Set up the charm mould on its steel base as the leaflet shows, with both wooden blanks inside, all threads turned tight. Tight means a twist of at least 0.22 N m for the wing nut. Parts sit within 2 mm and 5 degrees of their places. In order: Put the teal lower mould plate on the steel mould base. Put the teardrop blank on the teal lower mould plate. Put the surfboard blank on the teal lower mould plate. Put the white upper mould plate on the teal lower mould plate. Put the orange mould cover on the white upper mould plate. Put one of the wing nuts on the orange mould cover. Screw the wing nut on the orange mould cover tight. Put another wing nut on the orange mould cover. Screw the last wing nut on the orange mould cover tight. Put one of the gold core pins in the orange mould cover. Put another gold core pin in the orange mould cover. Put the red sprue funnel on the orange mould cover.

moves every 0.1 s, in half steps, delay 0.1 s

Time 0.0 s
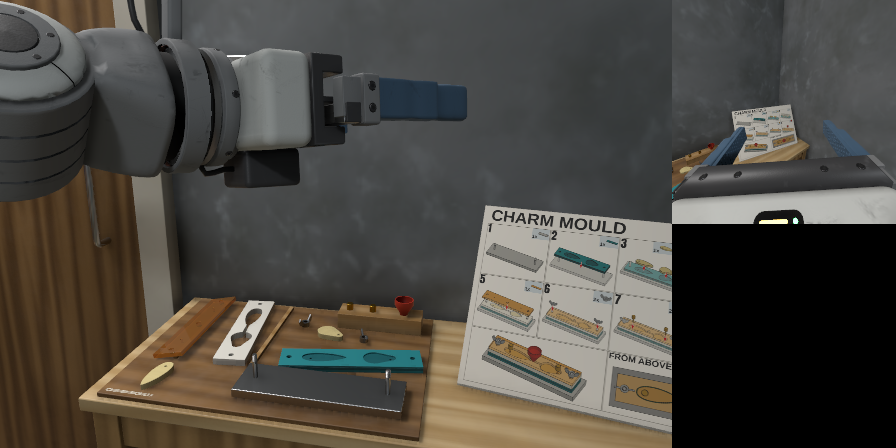C516 R515511343581507559559484421110e383470310

hold
B504500500
B513500500
B525500500
B536500500
B542500500
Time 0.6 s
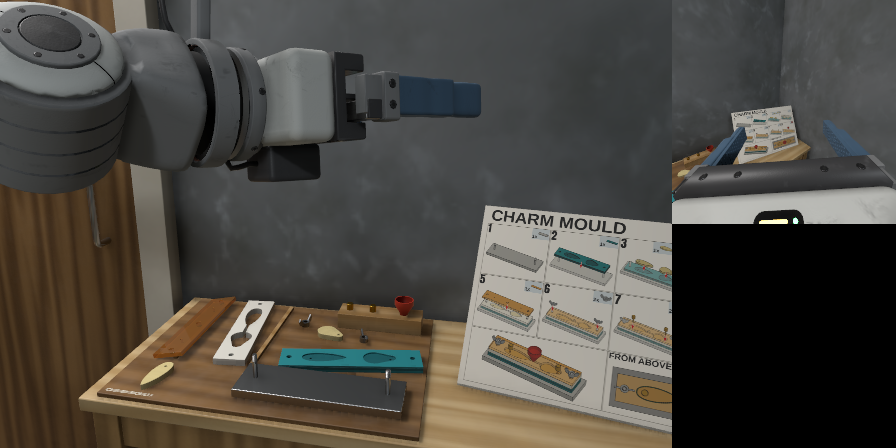C516 R521511349581506559559484421110e388470317

B544500500
B540500500
B532500500
B519500500
hold
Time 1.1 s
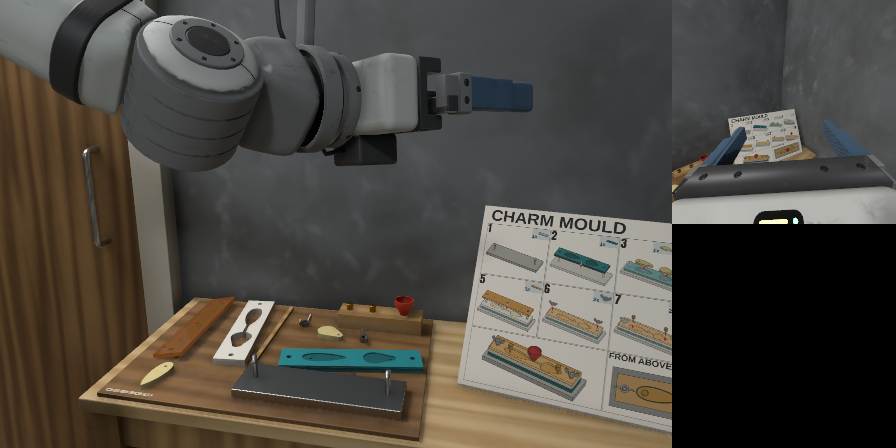C516 R532511363581507559559484421110e399470330

hold
hold
hold
hold
hold
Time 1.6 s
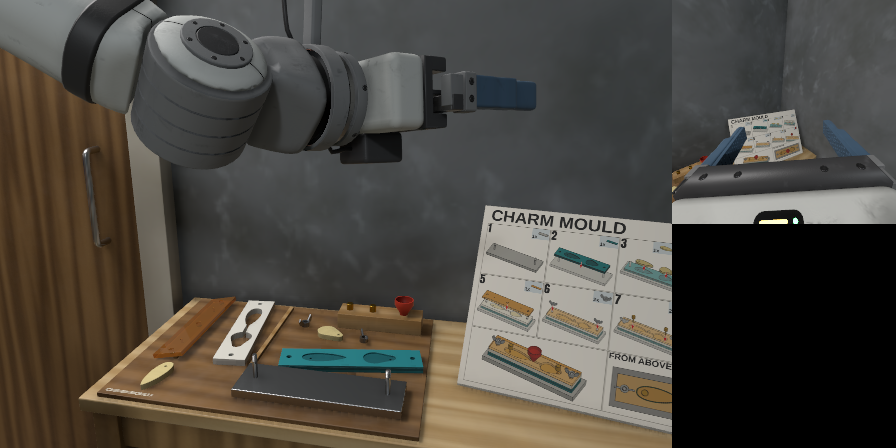C516 R532511363581507559559484421110e400470330

hold
hold
R500502500
R500512500e500512500
R500526500e500526500
R500538500e500540500
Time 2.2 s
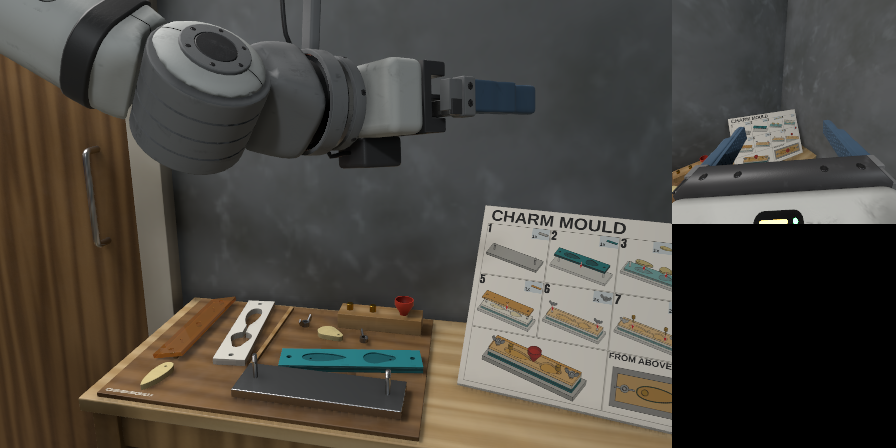C516 R532513363581507559559484421110e400472330

R500548500e502544501
R500556500e504546499
R500556500e504546499
R500548500e502546501
R500544500e500546500
